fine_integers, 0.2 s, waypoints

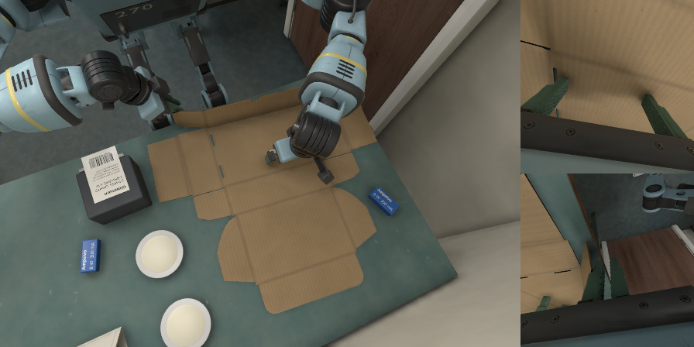R 371 -47 51, -4 49 -87, -100 -2 3, 10. L 583 174 17, -25 2 -97, -7 -100 0, 110. Base. Camera 820 -53 738, -28 18 -94, 41 91 5
37085,-4692,5075,-19636,19327,5436,1026,58323,17430,1673,-31055,1077,3976,10957,0,0,0

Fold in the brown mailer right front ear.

40726,-5136,4830,-18572,20070,4696,4312,58254,17447,79,-31028,1158,4155,11000,12,38,3
